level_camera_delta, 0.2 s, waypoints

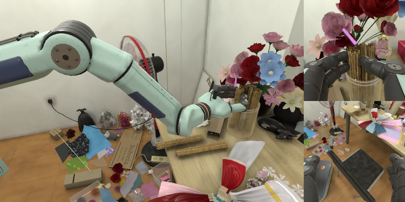R -363 315 -77, 44 66 61, 84 -7 -54, 152, tips 0 -92 177, 15 90 178, -15 90 178. L 282 423 629, 81 10 58, 58 2 -81, 20, tips 0 21 176, 15 -22 178, -15 -21 178. Camera 1346, -4 56 83, 100 8 0

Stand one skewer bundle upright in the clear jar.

R500500500 L499500504498501500486t500480491i500517494m500515494
